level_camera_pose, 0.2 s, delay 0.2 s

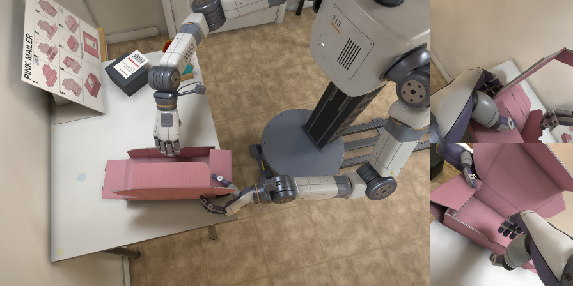R -141 867 379, 0 100 -7, -1 -7 -100, 46, tips 15 16 125, 21 77 125, 4 77 126, -13 77 122, -27 80 109. L -38 881 225, -87 12 49, 47 -14 87, 59, tips 15 0 124, 21 -74 125, 4 -74 126, -13 -75 121, -28 -95 107. Camera 1761, -2 92 40, 100 2 0
R465717345500600493499493400046t500500500i500500500m500500500r500500500l500500500 L491720306413512549547486587059t500500500i500500500m500500500r500500500l500500500

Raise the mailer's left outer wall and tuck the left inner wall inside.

R463725344500600496501496400032t500507500i500493500m500492500r500492500l500494500 L491721306413512549547486587042t491494501i500503499
